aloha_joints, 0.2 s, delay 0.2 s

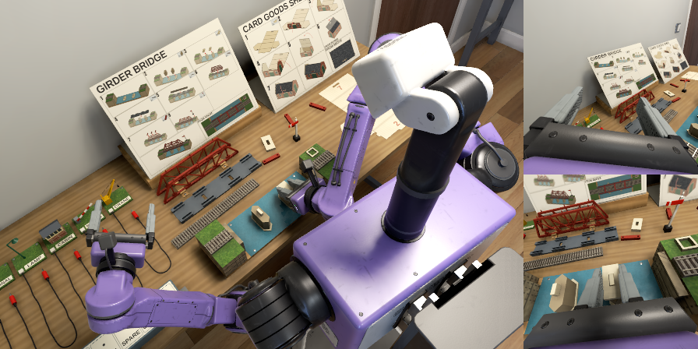R joints 115 5 54 135 5 103 105, 395 4 72, 82 11 -56, 14 -99 0, 29. L joints 21 0 -125 138 22 129 -101, 428 382 283, 90 -43 -9, -43 -83 -36, 94. Torso joints 738. Base. Camera -116 315 964, 53 -25 -81, -54 -84 -9
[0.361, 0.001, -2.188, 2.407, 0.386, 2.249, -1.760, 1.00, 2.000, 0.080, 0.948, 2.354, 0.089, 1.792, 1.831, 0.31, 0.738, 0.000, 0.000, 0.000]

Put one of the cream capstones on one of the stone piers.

[0.362, 0.001, -2.189, 2.406, 0.386, 2.248, -1.760, 1.00, 1.994, 0.081, 0.947, 2.351, 0.092, 1.787, 1.831, 0.47, 0.738, 0.000, 0.000, 0.000]
